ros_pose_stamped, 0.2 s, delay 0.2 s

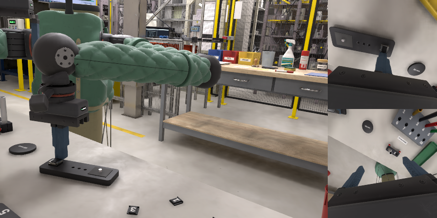R 639 -53 1061, 0 0 -100, 0 -100 0, 110. L 852 107 851, -1 0 -100, -40 -91 0, 0. Camera 1423 227 1102, -95 17 -25, 16 99 6
right_pose: {position: {x: 0.6391, y: -0.0529, z: 1.0613}, orientation: {x: 1.000, y: 0.000, z: -0.001, w: 0.001}}
right_gripper: {position: 0.1100}
left_pose: {position: {x: 0.8517, y: 0.1071, z: 0.8506}, orientation: {x: -0.978, y: 0.207, z: 0.005, w: 0.001}}
left_gripper: {position: 0.0000}

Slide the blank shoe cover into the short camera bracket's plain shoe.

right_pose: {position: {x: 0.6395, y: -0.0532, z: 1.0611}, orientation: {x: 1.000, y: 0.000, z: 0.000, w: 0.001}}
left_pose: {position: {x: 0.8450, y: 0.1096, z: 0.8715}, orientation: {x: -0.978, y: 0.207, z: 0.001, w: 0.000}}
left_gripper: {position: 0.0400}
